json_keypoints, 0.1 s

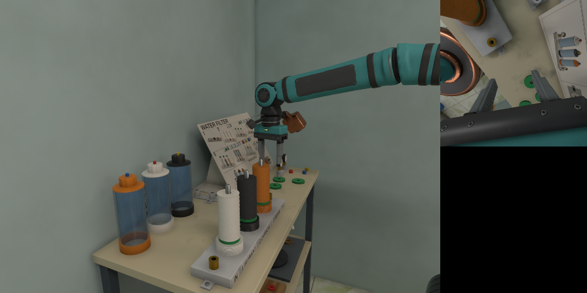R 612 -13 146, 0 1 -100, 100 -8 0, 63. Camera 119 827 421, 64 -74 -23, -76 -65 -3
{"arm": {"points": [612.9, -13.6, 266.4, 571.2, -9.3, 146.6, 653.6, -16.2, 146.2]}}

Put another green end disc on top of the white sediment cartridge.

{"arm": {"points": [635.9, -80.8, 221.0, 594.9, -76.8, 100.9, 677.3, -84.4, 101.1]}}
